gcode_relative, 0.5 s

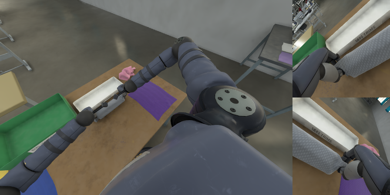R 543 -187 71, 2 1 -100, 100 9 2, 0, tips 16 44 122, 21 58 126, 4 55 125, -13 50 122, -28 52 109. L 521 51 70, 2 0 -100, -100 -9 -2, 0, tips 17 -45 122, 22 -60 126, 4 -53 124, -12 -51 122, -28 -54 109. Base. Head -40 56. Camera 105 -46 681, 43 -36 -83, -64 -77 0

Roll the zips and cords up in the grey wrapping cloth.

T1 G91 G1 X48.5 Y-1.0 Z-0.5 A0.0 B-1.3 C0.4 S0.5
T2 G91 G1 X46.0 Y-1.5 Z0.1 A-0.1 B-1.6 C0.5 S0.5
